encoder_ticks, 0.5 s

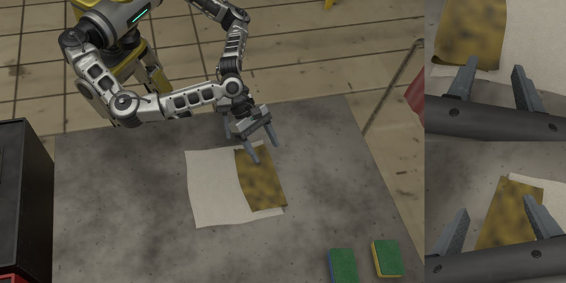R joints 89 21 -74 68 -137 79 59, 693 -166 1022, 71 -19 -68, -25 -97 0, 70. L joints 71 8 -68 81 -130 58 22, 574 -117 944, 53 -56 -64, -73 -68 0, 44. Torso joints 346. Camera 886 -750 1986, -29 46 -84, 83 56 2
3058,2290,1202,2816,486,2943,2718,70,2856,2144,1277,2969,572,2704,2295,44,346

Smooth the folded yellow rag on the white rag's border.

2996,2229,1152,2684,350,2820,2828,44,2896,2126,1318,2732,817,2662,1915,44,346
